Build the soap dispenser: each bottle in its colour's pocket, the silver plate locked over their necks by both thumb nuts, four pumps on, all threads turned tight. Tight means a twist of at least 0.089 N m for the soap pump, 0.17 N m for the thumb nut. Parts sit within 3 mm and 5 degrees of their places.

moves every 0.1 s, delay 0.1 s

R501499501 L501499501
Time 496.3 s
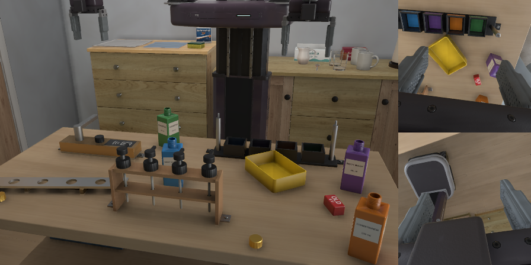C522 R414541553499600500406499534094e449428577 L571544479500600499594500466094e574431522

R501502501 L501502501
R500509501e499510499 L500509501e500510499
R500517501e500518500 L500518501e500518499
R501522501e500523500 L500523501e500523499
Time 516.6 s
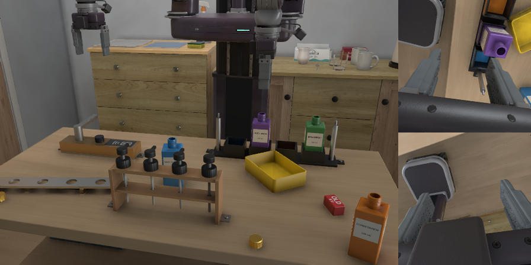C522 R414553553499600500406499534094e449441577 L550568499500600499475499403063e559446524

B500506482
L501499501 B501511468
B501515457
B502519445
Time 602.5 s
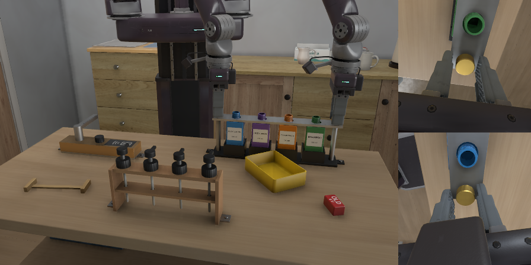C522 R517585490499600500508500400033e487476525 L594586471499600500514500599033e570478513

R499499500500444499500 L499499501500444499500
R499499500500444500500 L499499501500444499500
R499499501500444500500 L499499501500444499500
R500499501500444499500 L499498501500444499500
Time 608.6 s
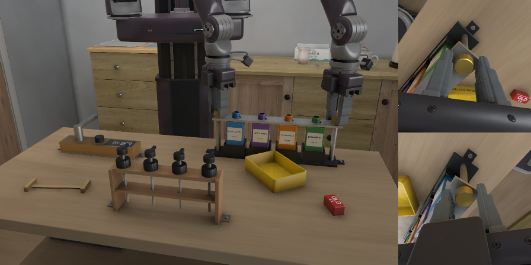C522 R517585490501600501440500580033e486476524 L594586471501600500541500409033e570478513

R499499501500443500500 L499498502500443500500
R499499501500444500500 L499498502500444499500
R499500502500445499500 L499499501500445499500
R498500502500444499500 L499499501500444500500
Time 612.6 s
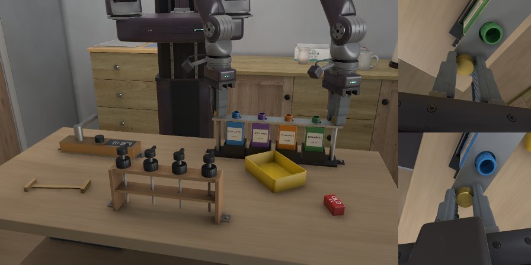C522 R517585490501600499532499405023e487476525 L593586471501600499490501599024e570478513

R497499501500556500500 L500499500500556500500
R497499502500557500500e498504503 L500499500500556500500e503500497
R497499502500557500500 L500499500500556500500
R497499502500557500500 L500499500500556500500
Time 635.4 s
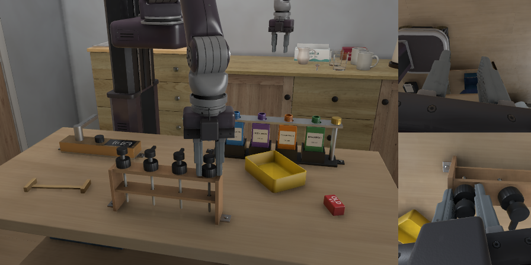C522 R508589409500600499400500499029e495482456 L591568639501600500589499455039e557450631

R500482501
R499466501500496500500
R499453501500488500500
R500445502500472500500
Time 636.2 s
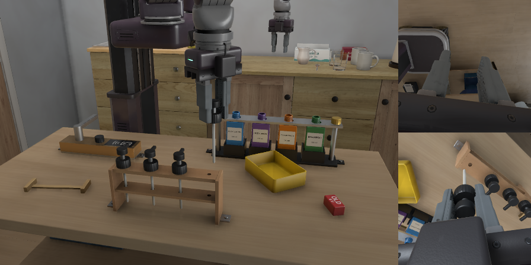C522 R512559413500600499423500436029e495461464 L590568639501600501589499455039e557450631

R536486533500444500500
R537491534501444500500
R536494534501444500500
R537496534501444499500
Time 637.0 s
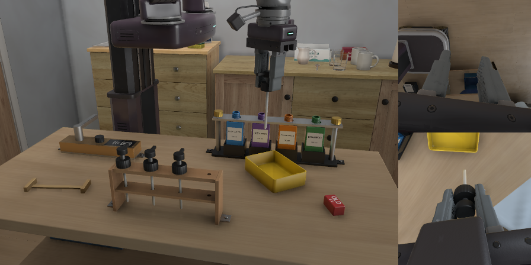C522 R543553440500600499568499427029e510450481 L591568639501600501589499455039e557450631

R538499535500444500500
R538500534501444499500
R538500534501444499500
R537500534501444499500
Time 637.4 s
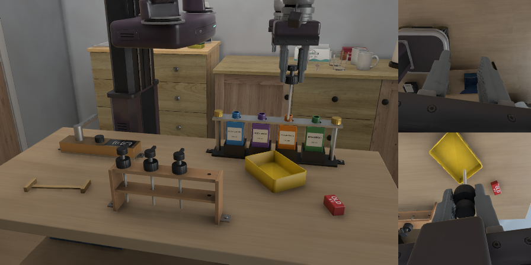C522 R559553455500600499600500499029e519450489 L591568639501600500589499455039e557450631

R538500534500445498500
R539501535501452498500
R537503534501463499500
R527505525500478499500
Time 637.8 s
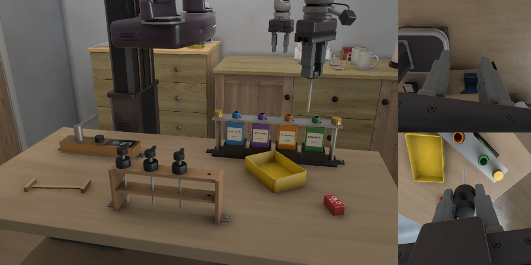C522 R575554469501600499575500567029e527453496 L591568639501600500589499455039e557450631

R516507514500491499500
R506505506
hold
hold
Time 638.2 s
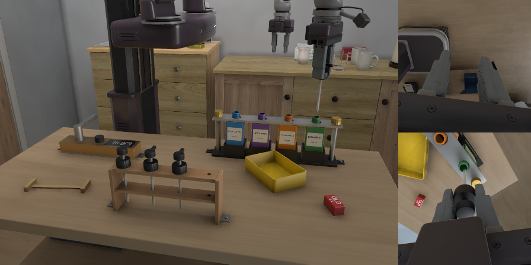C522 R582556475501600499565500576029e532456500 L591568639501600500589499455039e557450631

hold
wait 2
R499500500
hold
hold
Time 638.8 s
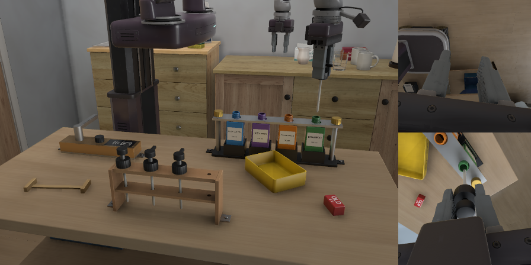C522 R582556475501600499565500576029e532456500 L591568639501600500589499455039e557450631

hold
R498507499
R498517499
R499529499
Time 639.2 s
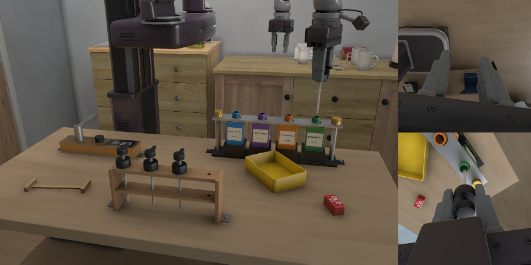C522 R581559475501600499565500576029e533457499 L591568639501600500589499455039e557450631

R499537499
R499540499
R499538500
R499527501
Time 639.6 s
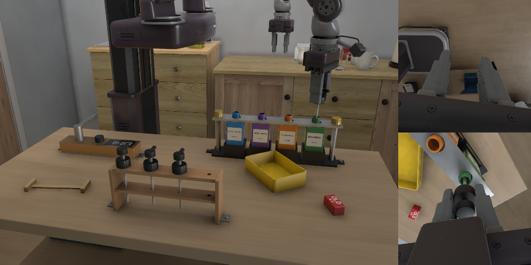C522 R582574474501600500565500576029e537466497 L591568639501600500589499455039e557450631

R498515501
R498505500
hold
hold
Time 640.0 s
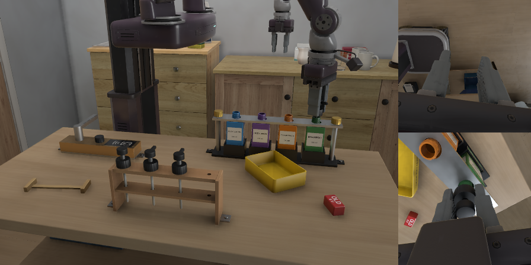C522 R581581474501600499565499576029e539472496 L591568639501600500589499455039e557450631

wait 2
R500501500
R500503500500501501500
R499504501
R499504501500500500500
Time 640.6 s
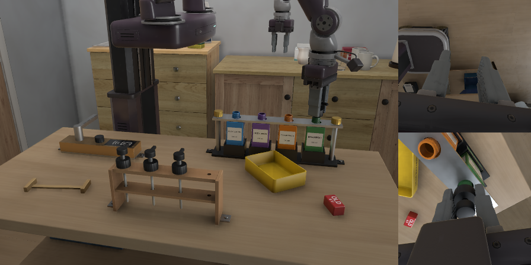C522 R582581474501600499565500576029e539473496 L591568639501600500589499455039e557450631

R499504500
R499503500
R499503500
R499503500
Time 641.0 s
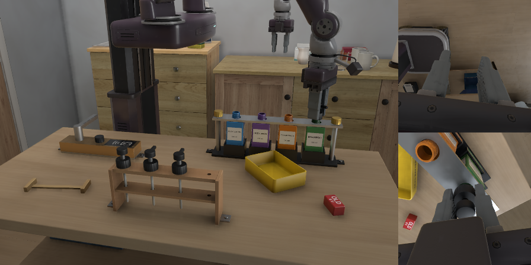C522 R582583475501600499565500576029e540474496 L591568639501600500589499455039e557450631

R499502500
hold
hold
R499500500500523500500
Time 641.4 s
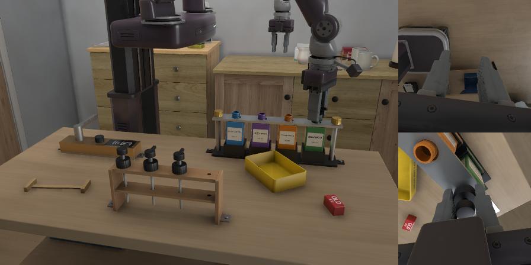C522 R582584475501600499565500576029e540475496 L591568639501600500589499455039e557450631

R499500500500546500500
R499501500500556500500
R499501500500556500500
R499501500500557500500
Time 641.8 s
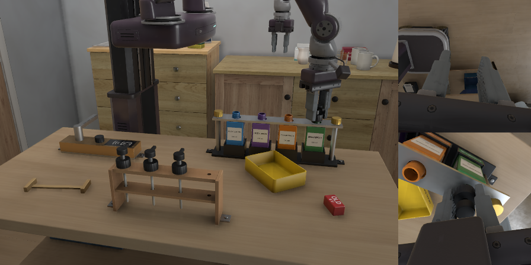C522 R582584475501600499594500533029e540475496 L591568639501600500589499455039e557450631

R499501499500557500500
R499501499500557499500
R499501499500557499500
R499501500500557500500
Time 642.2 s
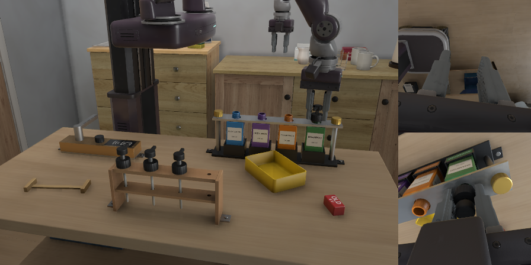C522 R582584474501600499588499452029e540475495 L591568639501600500589499455039e557450631

R499501500500557500500
R499501500500556499500
R499501500500557499500
R499501500500556499500
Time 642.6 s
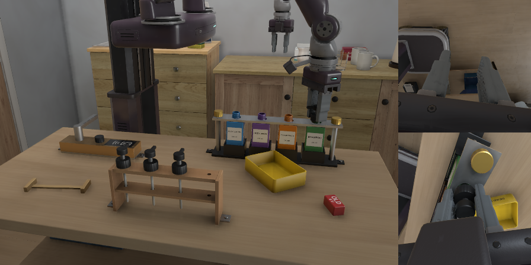C522 R582584474501600499523499403029e540475496 L591568639501600500589499455039e557450631

R499501500500556500500
R499501500500557500500
R499501500500557499500
R499501500500556499500
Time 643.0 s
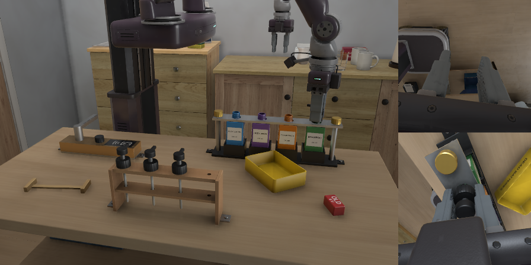C522 R582585474501600499444500417029e540475495 L591568639501600500589499455039e557450631

R499501500500556499500
R499501500500556500500
R499501500500557500500
R499501500500557499500
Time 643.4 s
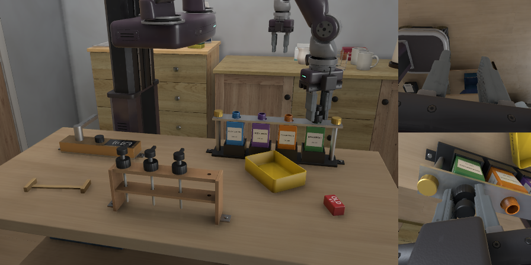C522 R582585474501600499401500485029e540475495 L591568639501600500589499455039e557450631

R499501500500556499500
R500501500500556500500
R500501500500557500500
R499501500500557499500
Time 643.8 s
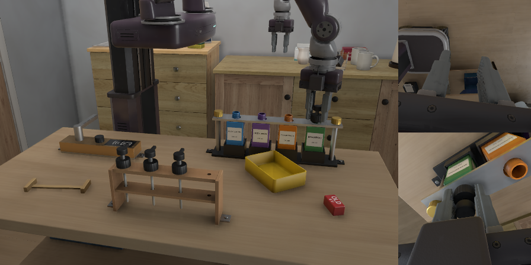C522 R582585474500600499422501563029e540476495 L591568639501600500589499455039e557450631

R499501500500557499500
R499501500500557500500
R500501500500553500500
R500501500500533500500
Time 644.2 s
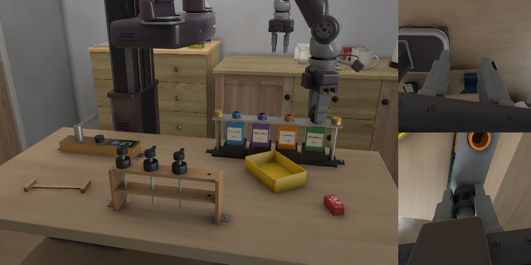C522 R582585474501600499495501600029e540476495 L591568639501600500589499455039e557450631

hold
R499501500500502499500
hold
hold
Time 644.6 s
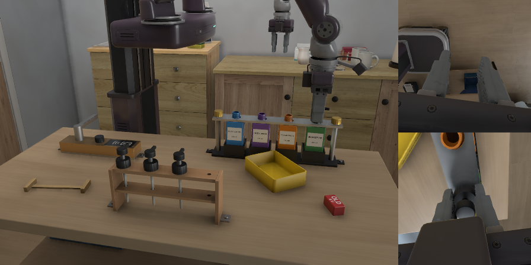C522 R582585474501600499524501597029e540476495 L591568639501600500589499455039e557450631

R499499500500500500500
hold
hold
hold
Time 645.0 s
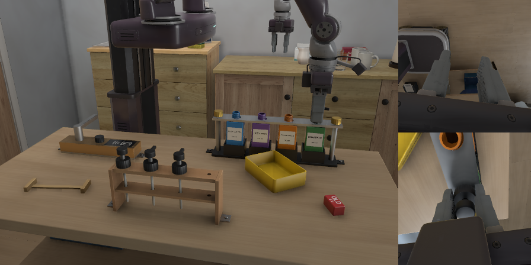C522 R582585474501600499525501597029e540475495 L591568639501600500589499455039e557450631

R499499500500500500510
hold
hold
R499492500500497500500
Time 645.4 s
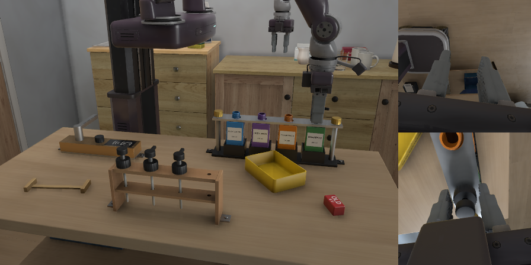C522 R582585474501600499525501597039e540475495 L591568639501600500589499455039e557450631

R500482500500495500500
R500475500500490499500
R499474500500482499500
R498482500500468500500
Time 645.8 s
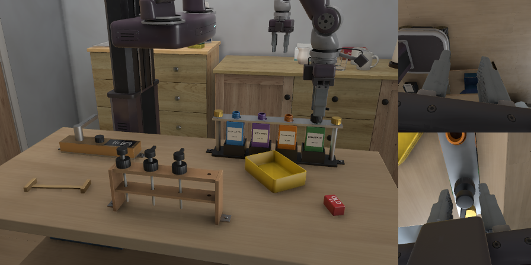C522 R582579474501600499517501599039e539471496 L591568639501600500589499455039e557450631

R499491500501454501500
R500497500501446500500
R499499500501443500500
R498500500500443500500
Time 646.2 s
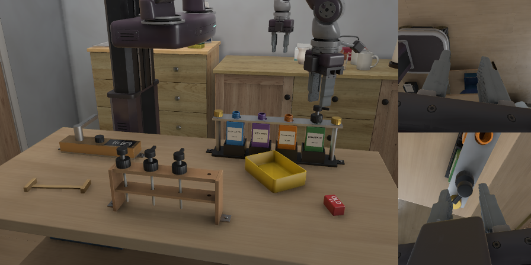C522 R582574474501600500457500590039e538467496 L591568639501600500589499455039e557450631

R498499501500443499500
R499499501501443499500
R499499500501443500500
R499499500500443500500
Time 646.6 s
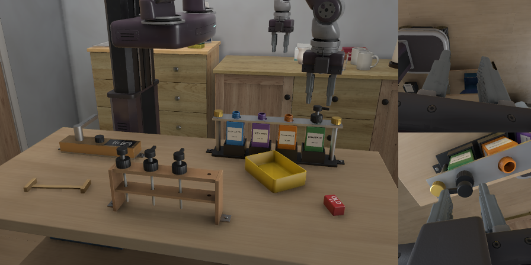C522 R582574474501600501404501529039e538467496 L591568639501600500589499455039e557450631

R499499500500443500500
R499499500501443500500
R499499500501443499500
R499499500500444499500
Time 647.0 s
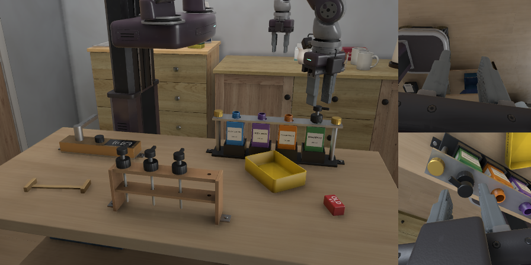C522 R582574475499600501415500448039e538468496 L591568639501600500589499455039e557450631

R498499500500443499500
R499499500500443500500
R499499499500443500500
R499499500500444500500
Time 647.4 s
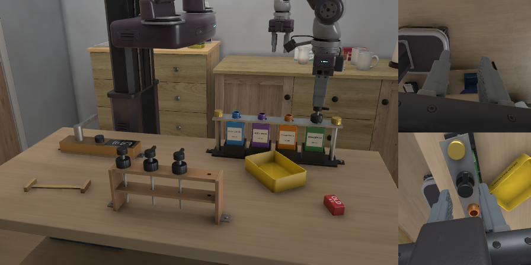C522 R582574474499600500481500402039e538468496 L591568639501600500589499455039e557450631

R499499500501444499500
R499499500501443499500
R499499500500442500500
R499499500500443500500
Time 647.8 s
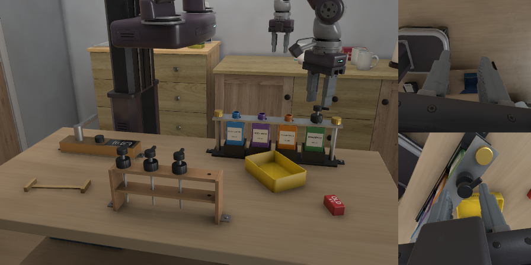C522 R582574474499600500560501420039e538468497 L591568639501600500589499455039e557450631

R499499500500444499500
R499499500500443499500
R499499500500443499500
R499500500501443500500
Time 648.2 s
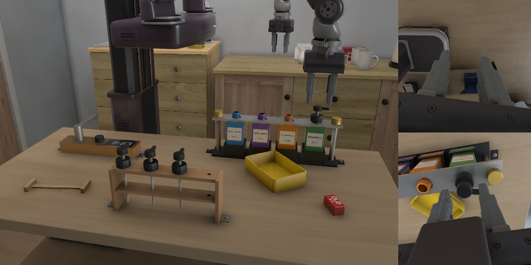C522 R582574474500600499600500490039e538467497 L591568639501600500589499455039e557450631

R499501500501444500500
R499510500500454499500
R499521500500467499500
R498525500500481500500
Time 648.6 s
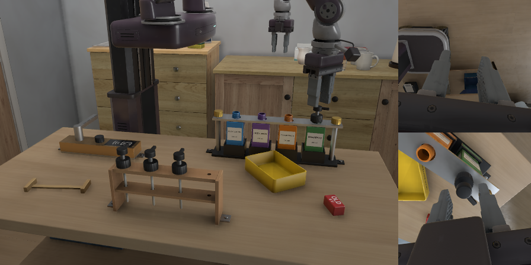C522 R582575474500600499578500563039e538469497 L591568639501600500589499455039e557450631

R498523500500492500500
R498514500
R499505500500500499500
hold
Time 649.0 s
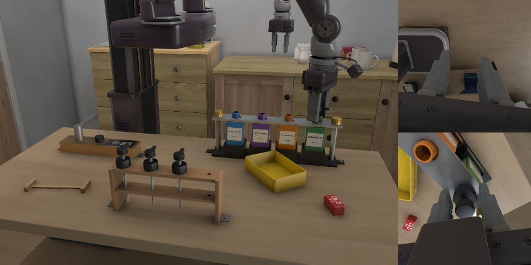C522 R582585474500600499565501576039e540475495 L591568639501600500589499455039e557450631

hold
R499499500500500500486
hold
hold
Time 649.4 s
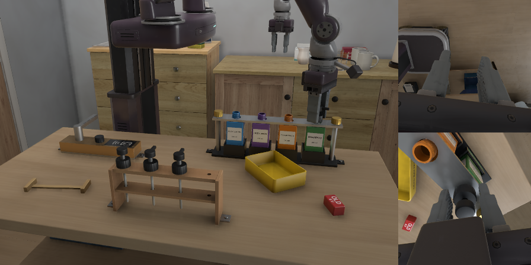C522 R582585474501600499565500576029e540476495 L591568639501600500589499455039e557450631

R499499500
R499499500500502500495
R499499500500519500500
R499499500500540500500
R499499500500552500500
